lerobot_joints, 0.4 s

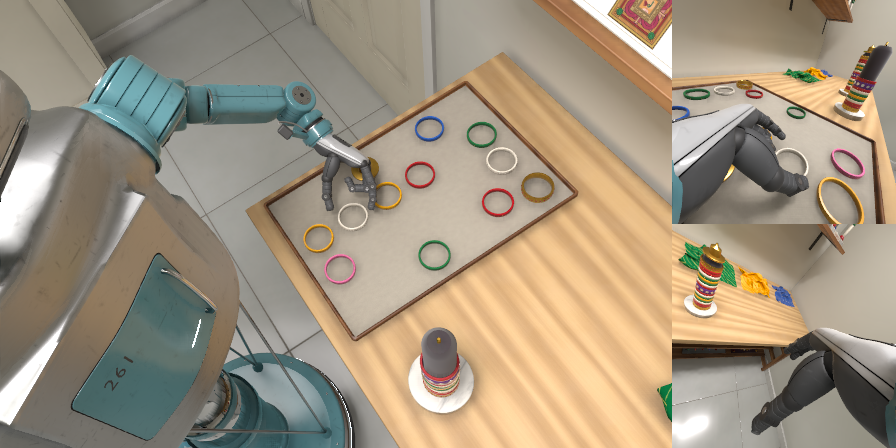R joints 43 48 -26 103 49 -81 20, 526 -316 306, 0 0 -100, 99 15 0, 96, tips 15 -12 123, 21 106 124, 4 106 125. L joints -38 24 34 73 120 -63 -50, 168 431 40, 26 -75 -60, -94 -33 0, 44, tips 15 -6 124, 15 -87 126, 6 -44 74. Torso joints 437. Base. Camera 536 -84 1119, -31 38 -87, 91 38 -15
{"right_j1.pos": 42.5, "right_j2.pos": 47.8, "right_j3.pos": -25.9, "right_j4.pos": 103.5, "right_j5.pos": 48.6, "right_j6.pos": -81.3, "right_j7.pos": 19.6, "right_grip.pos": 100, "right_thumb_x.pos": 15.0, "right_thumb_y.pos": -12.0, "right_thumb_z.pos": 123.1, "right_index_x.pos": 21.2, "right_index_y.pos": 105.6, "right_index_z.pos": 124.3, "right_middle_x.pos": 4.0, "right_middle_y.pos": 106.3, "right_middle_z.pos": 125.3, "left_j1.pos": -37.5, "left_j2.pos": 23.5, "left_j3.pos": 34.3, "left_j4.pos": 72.8, "left_j5.pos": 119.7, "left_j6.pos": -62.7, "left_j7.pos": -49.6, "left_grip.pos": 45, "left_thumb_x.pos": 15.1, "left_thumb_y.pos": -6.4, "left_thumb_z.pos": 124.3, "left_index_x.pos": 15.0, "left_index_y.pos": -86.6, "left_index_z.pos": 125.7, "left_middle_x.pos": 6.4, "left_middle_y.pos": -43.6, "left_middle_z.pos": 74.1, "t1.pos": 436.6, "forward.pos": 0.0, "left.pos": 0.0, "turn_left.pos": 0.0}

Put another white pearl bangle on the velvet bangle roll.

{"right_j1.pos": 42.5, "right_j2.pos": 47.8, "right_j3.pos": -25.9, "right_j4.pos": 103.5, "right_j5.pos": 48.6, "right_j6.pos": -81.4, "right_j7.pos": 19.7, "right_grip.pos": 100, "right_thumb_x.pos": 15.0, "right_thumb_y.pos": -12.0, "right_thumb_z.pos": 123.1, "right_index_x.pos": 21.2, "right_index_y.pos": 105.6, "right_index_z.pos": 124.3, "right_middle_x.pos": 4.0, "right_middle_y.pos": 106.3, "right_middle_z.pos": 125.3, "left_j1.pos": -32.9, "left_j2.pos": 23.1, "left_j3.pos": 32.8, "left_j4.pos": 65.4, "left_j5.pos": 119.1, "left_j6.pos": -64.2, "left_j7.pos": -53.9, "left_grip.pos": 46, "left_thumb_x.pos": 15.0, "left_thumb_y.pos": -6.5, "left_thumb_z.pos": 124.3, "left_index_x.pos": 15.0, "left_index_y.pos": -86.5, "left_index_z.pos": 125.8, "left_middle_x.pos": 6.4, "left_middle_y.pos": -43.6, "left_middle_z.pos": 73.7, "t1.pos": 436.6, "forward.pos": 0.0, "left.pos": 0.0, "turn_left.pos": 0.0}
